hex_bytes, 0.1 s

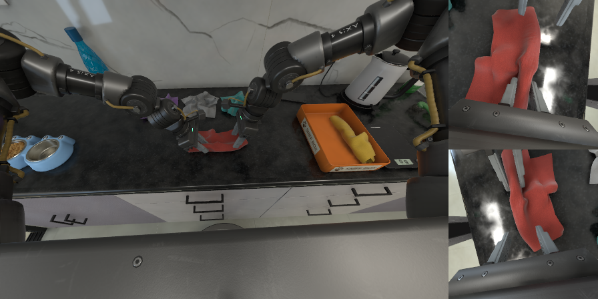R 43 450 352, -31 95 -1, -5 0 100, 52. L -77 495 347, 50 86 3, 6 0 -100, 26. Base. Head -3 56. Camera 519, 0 83 56, 100 0 0

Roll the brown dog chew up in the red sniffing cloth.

8008008008008008008707F580B80F800800800CC8800800800800800
